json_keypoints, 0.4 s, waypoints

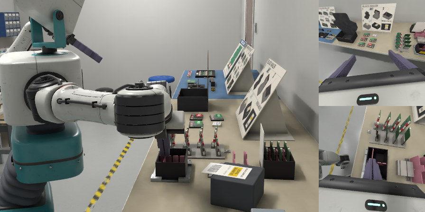R 377 -104 70, 24 53 -81, 91 -42 0, 2. L 264 387 316, 79 -5 -61, -6 -100 0, 128. Base. Camera 16 -1184 474, 30 93 -22, 95 -31 -2
{"right": {"points": [347.8, -167.9, 167.1, 367.1, -99.7, 69.7, 387.2, -109.1, 69.6]}, "left": {"points": [169.4, 392.5, 390.0, 259.7, 312.9, 316.4, 268.4, 460.6, 316.2]}, "base": [0.0, 0.0, 0.000]}

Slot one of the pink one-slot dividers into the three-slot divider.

{"right": {"points": [347.8, -167.9, 166.9, 360.4, -96.7, 69.4, 394.1, -112.4, 69.3]}, "left": {"points": [169.6, 392.3, 390.1, 259.8, 312.8, 316.5, 268.4, 460.6, 316.2]}, "base": [-0.1, 0.0, 0.000]}
